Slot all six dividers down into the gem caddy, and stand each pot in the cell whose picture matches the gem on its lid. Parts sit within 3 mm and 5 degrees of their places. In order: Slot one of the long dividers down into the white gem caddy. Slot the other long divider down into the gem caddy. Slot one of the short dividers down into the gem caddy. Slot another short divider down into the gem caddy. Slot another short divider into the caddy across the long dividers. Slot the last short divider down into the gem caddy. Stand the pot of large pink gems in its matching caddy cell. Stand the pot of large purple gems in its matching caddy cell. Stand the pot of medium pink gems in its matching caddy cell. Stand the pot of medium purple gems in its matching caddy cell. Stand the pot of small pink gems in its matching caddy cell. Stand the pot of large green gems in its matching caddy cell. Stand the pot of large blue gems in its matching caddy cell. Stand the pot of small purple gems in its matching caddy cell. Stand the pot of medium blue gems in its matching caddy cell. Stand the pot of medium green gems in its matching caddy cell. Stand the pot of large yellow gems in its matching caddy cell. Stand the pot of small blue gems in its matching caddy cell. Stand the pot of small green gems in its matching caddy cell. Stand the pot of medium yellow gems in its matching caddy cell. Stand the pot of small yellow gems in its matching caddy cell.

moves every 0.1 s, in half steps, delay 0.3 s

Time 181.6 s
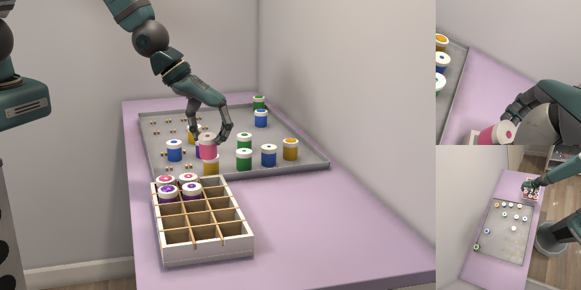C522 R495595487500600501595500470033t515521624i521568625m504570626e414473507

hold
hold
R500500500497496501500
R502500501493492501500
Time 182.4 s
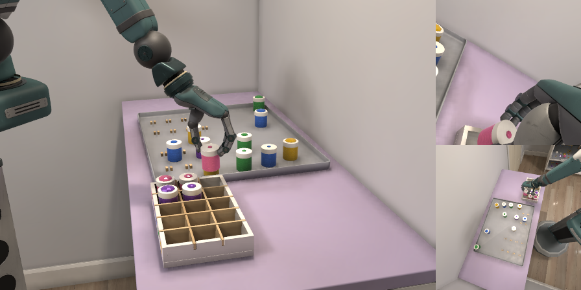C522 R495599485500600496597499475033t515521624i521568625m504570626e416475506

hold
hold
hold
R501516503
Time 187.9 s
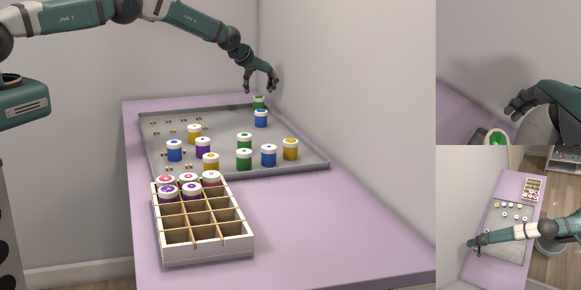C522 R533609642497595531597495523062t515509624i521585625m504585626e439532569

R503526504
R501536503500500500500i500495500m500495500
R499534502t500504500i500495500m500494500
R500526500t500504500i500495500m500494500
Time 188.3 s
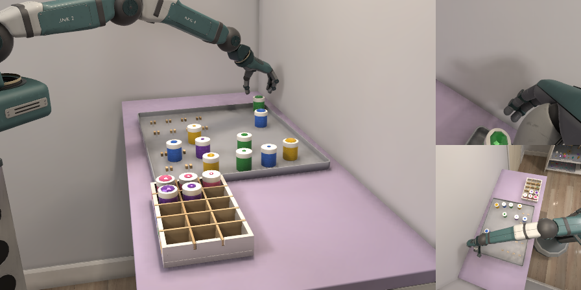C522 R534611642498595531597495523054t515512624i521581625m504582626e439534569

R500518500t500504500i500495500m500494500
Rt500504500i500495500m500494500
R500502500t500504500i500495500m500494500
Rt500504500i500495500m500494500
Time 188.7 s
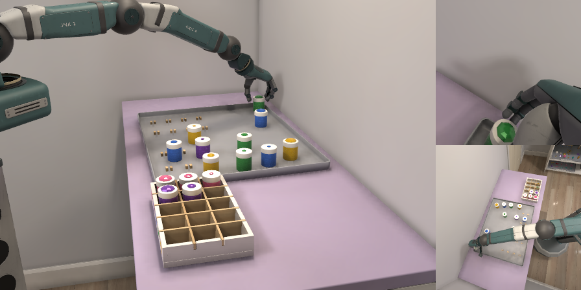C522 R534617642498595531597495523044t515517624i521576625m504575626e439539569

Rt500504500i500495500m500499499
Rt500499500i500495500
Rt500501500i500499500m500498499
Rt500506499i500498499m500496499
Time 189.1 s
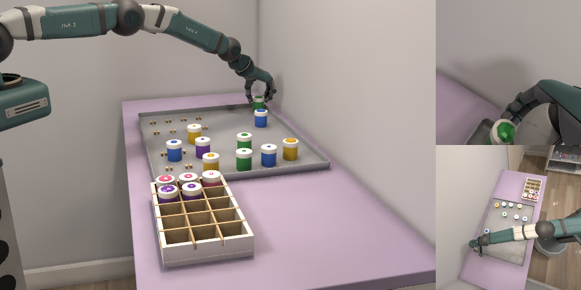C522 R534617642498595531597495523036t515519625i521570625m504571626e439539569

Rt501512498i500496499m500495499
R500498500i500495499
R499480497
R498456495m501495499
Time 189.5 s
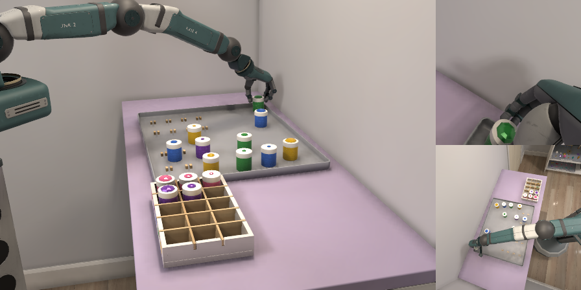C522 R534617642498595531597495523035t515520624i521569625m504570625e439539569

R495432484500502500500
R491422467500504500500
R484434438500506500500
R477452414500508500500t500511498i499494498m500494498
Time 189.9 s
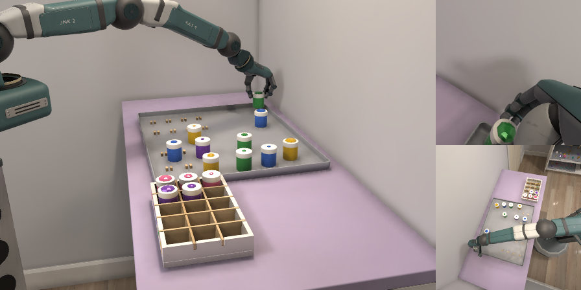C522 R533609641498595531597495523034t516521624i522569625m504570626e439531568

R470476397499510502500t500513497i499493498
R469490391499512502500m500493498
R469498387499512502500
R468498384499514502500
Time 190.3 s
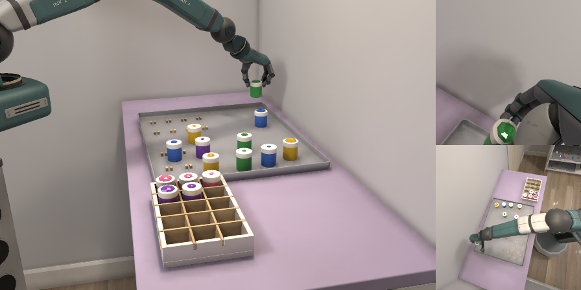C522 R529599626500595532598494517034t515521624i521568625m504570625e435508561

R467498386499514502500
R470498385499514502500
R470498385499514502500
R470498385499516502500
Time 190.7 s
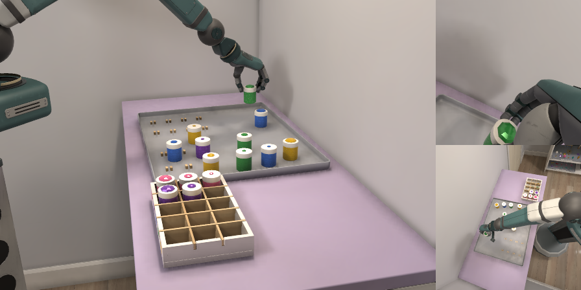C522 R522598603503595532600494507033t515521624i521568625m504570625e431495551

R468500384500516500500
R470500385500518500500
R471498383499518502500
R471498383499518502500
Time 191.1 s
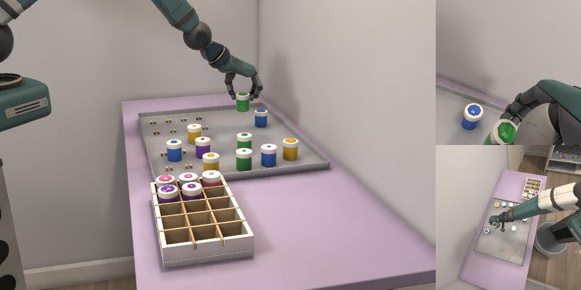C522 R516598580507595531600494496033t515521624i521568625m504570625e427486541

R468498384499520502500
R468498384499520502500
R469498382499522502500
R469498382500522500500
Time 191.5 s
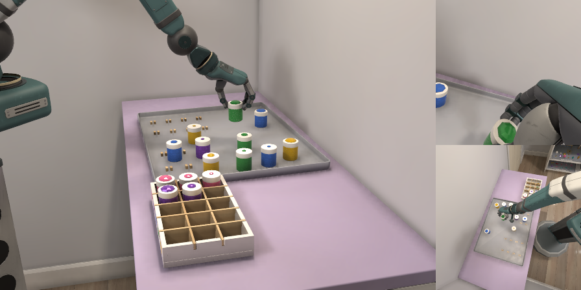C522 R509597557510595530598495483033t515521624i521568625m504570625e423480532

R469498382500524500500
R469498382500524500500
R469498382499524502500
R469498382497524501500
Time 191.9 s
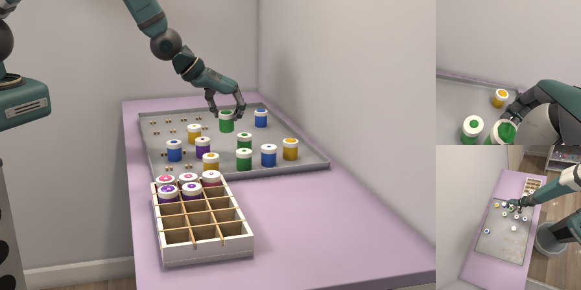C522 R503597534515595528594495467033t515521624i521568625m504570625e419476523

R469498382497526501500
R467498381500526500500
R468498380500528500500
R468496380500528500500
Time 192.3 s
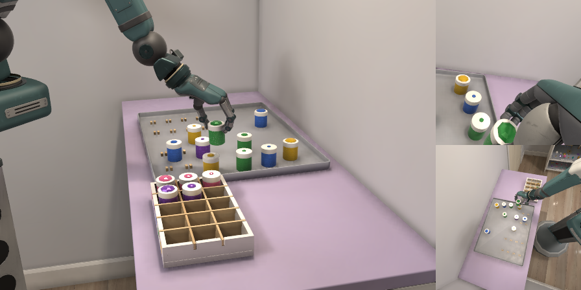C522 R497597511520595525587495452033t515521624i521568625m504570625e416473515

R467498381499526502500
R467498381497526501500
R468498380497526501500
R466498379500526500500
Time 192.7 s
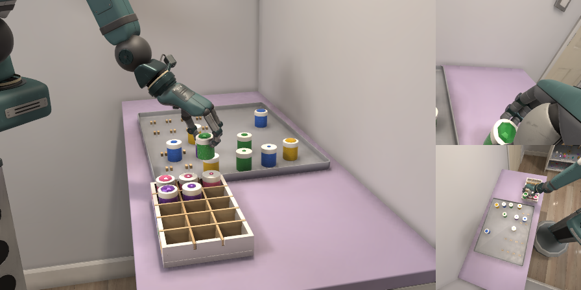C522 R490596488524595521576495436033t515521624i521568625m504570625e412472507

R465498380500526500500
R465498380500526500500
R466498383499524502500
R469500391497522501500
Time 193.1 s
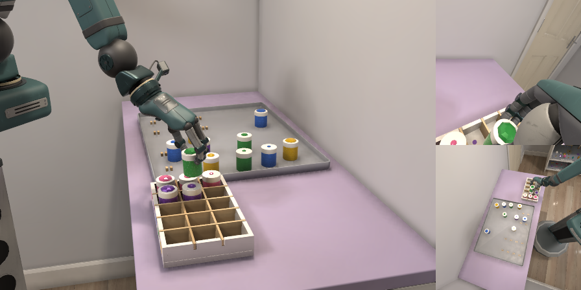C522 R484596465527595516563495423033t515521624i521568625m504570625e409473499

R477512421498516499500
R485524453498510499500
R492520477
R497508489t500509499i500496499m500494498
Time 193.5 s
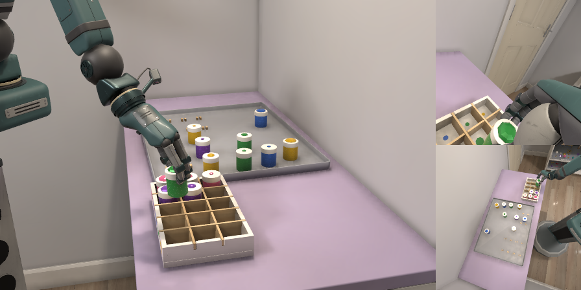C522 R479596445529595512551495414033t515521624i521568625m504570625e408475491

hold
hold
R501508498498496504500
R502518501498492508500
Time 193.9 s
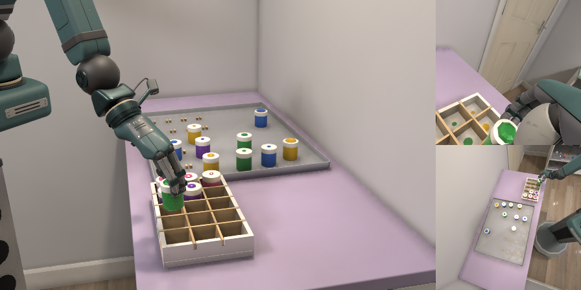C522 R478599442530595511550494413034t515520624i521568625m504570625e409476489

R504528502498492508500
R504536502
R502542501499498502500
R500544500
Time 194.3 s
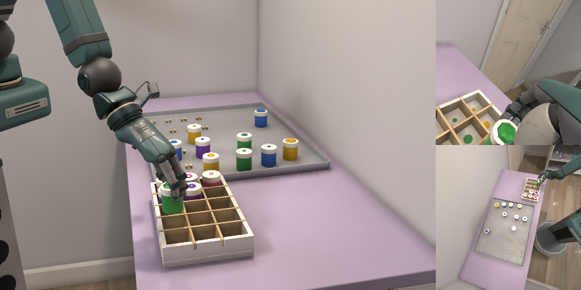C522 R478602442525596511553496416034t515520624i521568625m504570625e411478487

R500540500
R500536500
R500528500
R498520499
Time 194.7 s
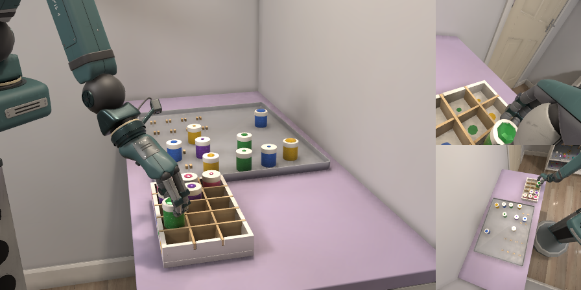C522 R478611442524596511554496416034t515520624i521568625m504570625e416484484

R498510499
Rt501511498
Rt501512498i500495499
Rt501514497i500494499m500494498
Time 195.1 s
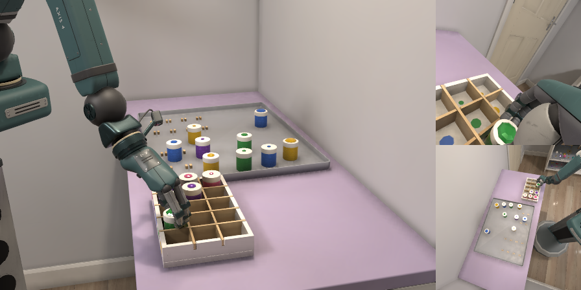C522 R478615442525596511554495416034t515520624i521568625m504569625e418486482

Rt500511498i500495499m500495498
R499506502t500503500i500499500m500498500
Rt500498500i500501500m500501500
Rt500496500i500503500m500503500
R500498500t500495500i500505500m500505500
R499478502t499486500i500516500m500517501
R502454505500498500500t499489500i500514500m500517500
